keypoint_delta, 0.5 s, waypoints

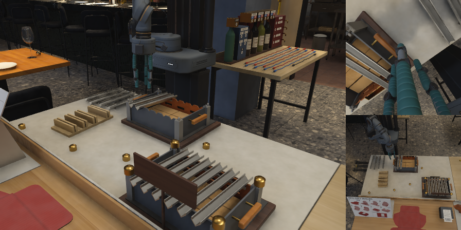R -127 409 1234, -2 100 -4, -76 1 65, 49. Base. Camera 544, 0 41 91, 100 0 0

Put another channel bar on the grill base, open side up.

R417548599505501508505500507 B500500500
